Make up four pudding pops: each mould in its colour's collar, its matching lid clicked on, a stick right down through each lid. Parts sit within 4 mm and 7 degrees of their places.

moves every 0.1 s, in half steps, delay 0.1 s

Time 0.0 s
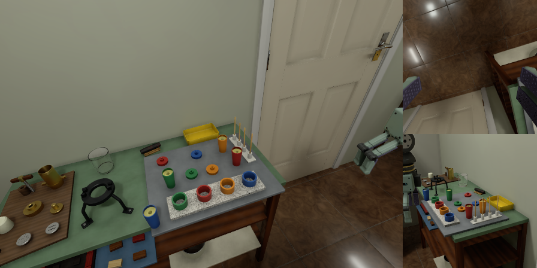C536 R604590331500600500400500501120e644550252

hold
B505502500
B516507500
B530513500
B542518500
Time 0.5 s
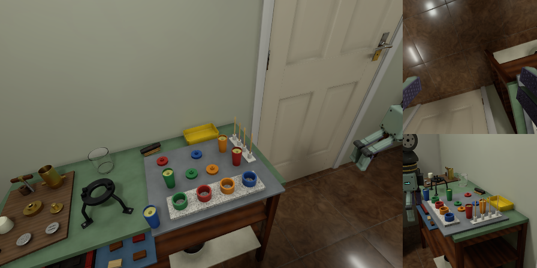C536 R603590335500600500400500501120e643550255

B548521500
B547521500
B538517500
B525511500
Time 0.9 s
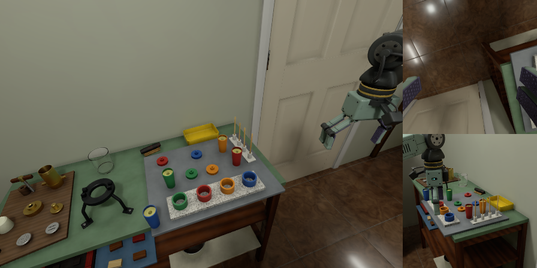C536 R594591355500600500400500501120e634550274

B511504500
hold
hold
hold
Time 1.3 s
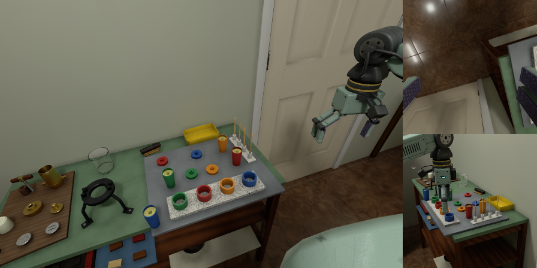C536 R592590360500600500400500501120e632550281

hold
hold
hold
R480504507500502500460
R458508517500506500460
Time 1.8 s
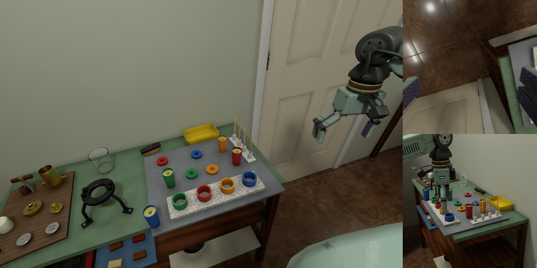C536 R592590360500600500400500501120e632550281

R435510527500510500460
R418512531500512500460
R410514534500514500460
R410516534500514500460
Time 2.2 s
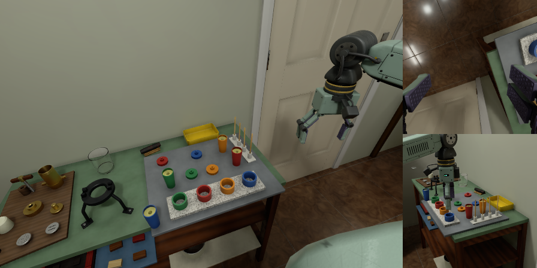C536 R579593365500600500400500508096e628547291

R412516535502512501468e467512575
R409514536502514501500e463520578
R409516536500514500500e454504570
R409516536500512500500
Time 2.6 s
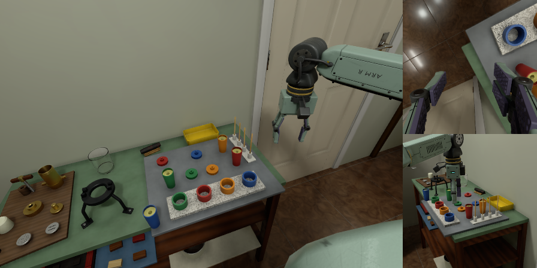C536 R559596373500600500402500519060e619548307

R409516536502512501500
R412520535502514501500
R413524533501514503500e445528566
R418526531501512503500e449536561
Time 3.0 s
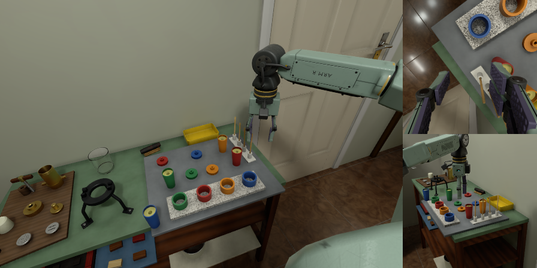C536 R539600381501600499404501528055e606548322

R438530524502508501500e458524543
R463526515502504501500
R484516506502502501500
hold
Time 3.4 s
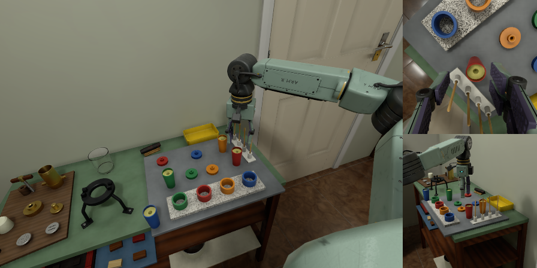C536 R525606386500600500406500535055e597553332

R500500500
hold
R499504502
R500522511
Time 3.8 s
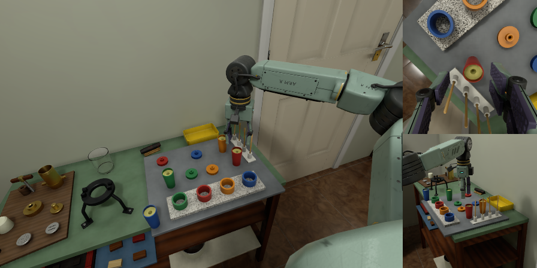C536 R524607386500600500406500535055e597554332

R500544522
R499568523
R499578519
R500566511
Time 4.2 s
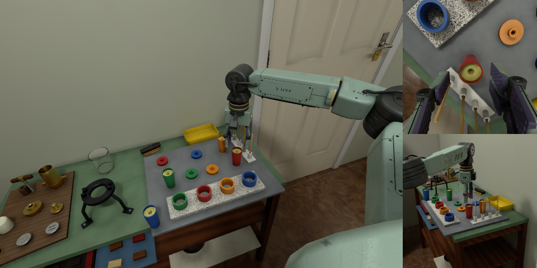C536 R524616390500600500406500535055e596558335

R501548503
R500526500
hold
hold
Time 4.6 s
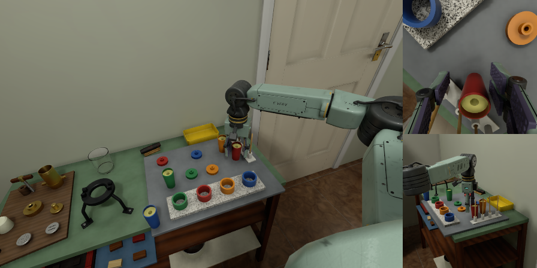C536 R524627391500600500406500535055e596564336

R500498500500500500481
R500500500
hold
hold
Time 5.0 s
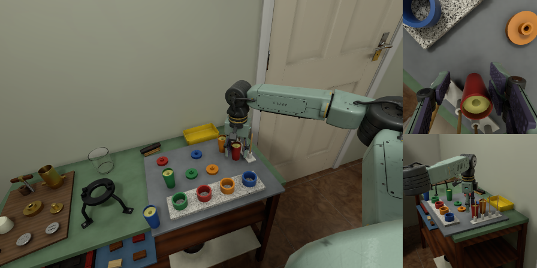C536 R524627391500600500406500535052e596564336

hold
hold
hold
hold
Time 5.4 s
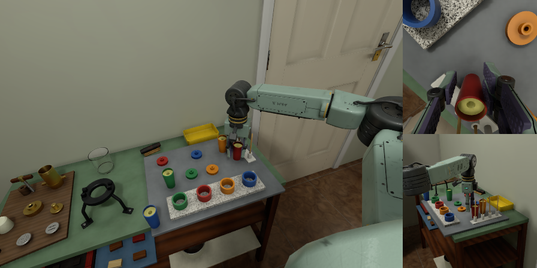C536 R524627391500600500406500535036e596564336

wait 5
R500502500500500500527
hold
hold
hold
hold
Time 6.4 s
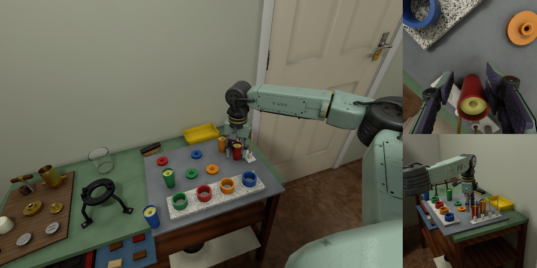C536 R524627391500600500406500535048e596564336

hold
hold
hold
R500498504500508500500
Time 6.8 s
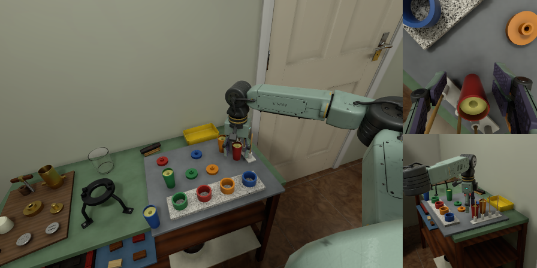C536 R524627391500600500406500535063e596564336

R502500516500522500500
R503500523500530500500
R504500526500534500500
R507500525500534500500
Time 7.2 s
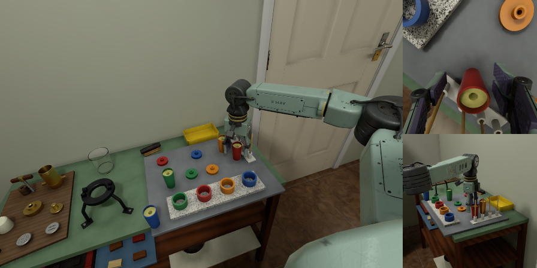C536 R524627395500600500414500551063e595564337

R508502523500532500500
R506500518500524500500
R503500508500512500500
hold
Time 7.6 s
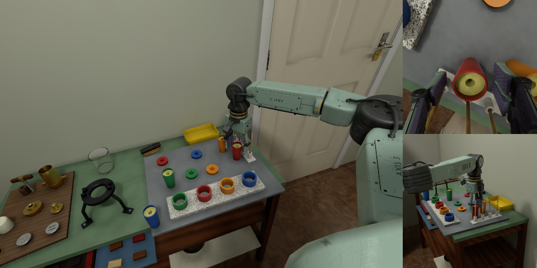C536 R526627399500600500426500567063e592564338

R500500500
R500500500502500501473
hold
R500500500500500500500
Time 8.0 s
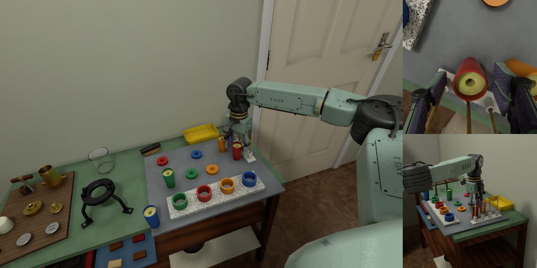C536 R526627399500600500427500568061e593564338

hold
hold
hold
hold
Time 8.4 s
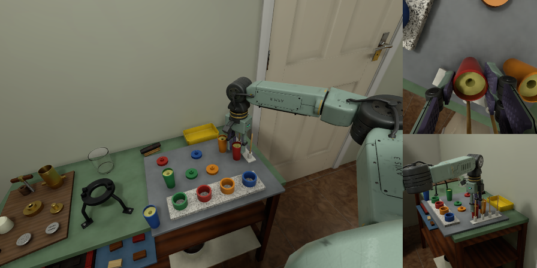C536 R526627399500600500426500568039e593564338

hold
R500500500500500500496
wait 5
R496480494
R489462485
R472454462
R455458440
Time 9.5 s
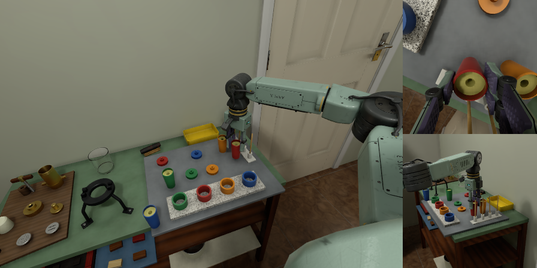C536 R524622396500600500427500568039e593561337

R446466428
R445472425
R442478422
R442480422
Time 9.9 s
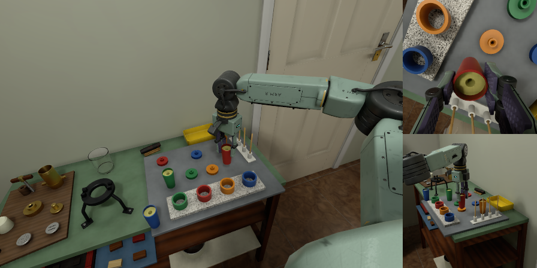C536 R512615381500600501426500568039e592555336

R442482422
R443486422e475506513
R443490424e471514518
R446496428
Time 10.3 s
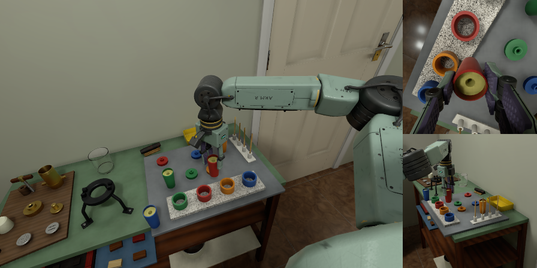C536 R499612363500600501426500568039e587553337

R457504441
R474514463
R487512484
hold
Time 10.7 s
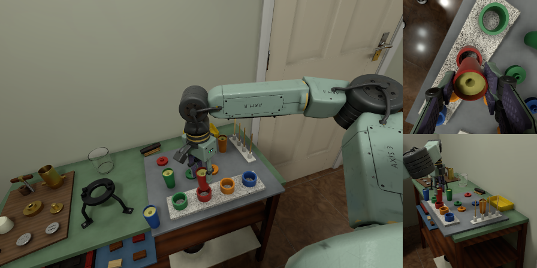C536 R491613352500600500426500568039e581553340

hold
hold
R500514500
R501530498
R501538498
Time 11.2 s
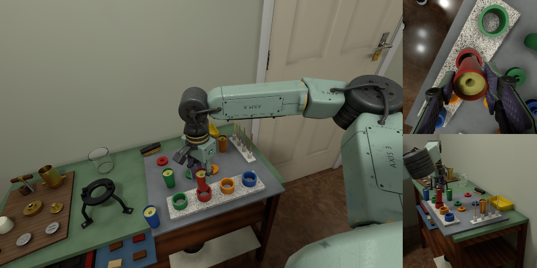C536 R491614352500600500426500568039e581553340

R500534500
R500528500
R500520500
R501512498
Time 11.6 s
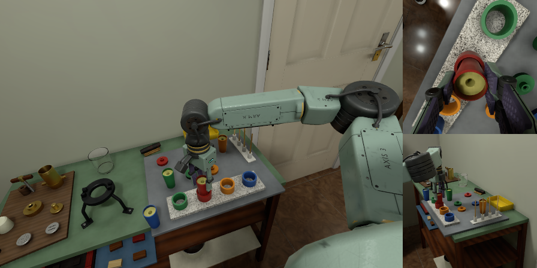C536 R491622352500600500427500568039e581557341

R500506500500500500510
hold
hold
R500502500
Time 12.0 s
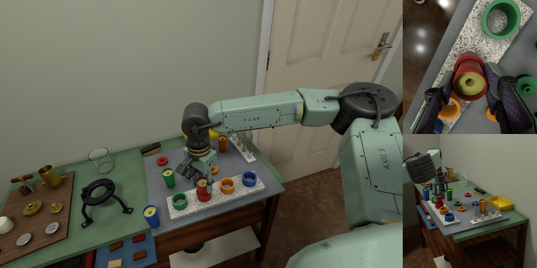C536 R491624352500600500427500568043e581557342

hold
hold
hold
R500476500500500500508
R500452500500498500500
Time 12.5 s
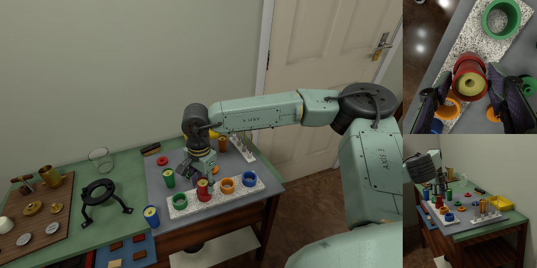C536 R491624352500600500426500568049e581558342

R495438502500486500500
R486436507500474500500
R467454517500468500500
R451474525500466500500
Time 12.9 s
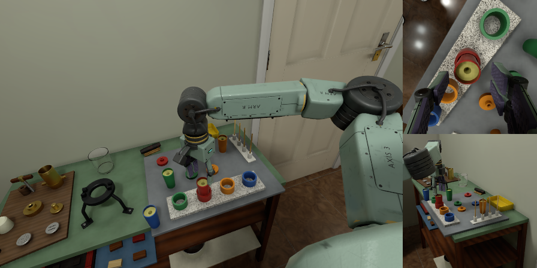C536 R490612352500600500420500560057e580553341

R442496530500466500500
R440512529501464498500
R440518529500464500500
R439518531500466500500
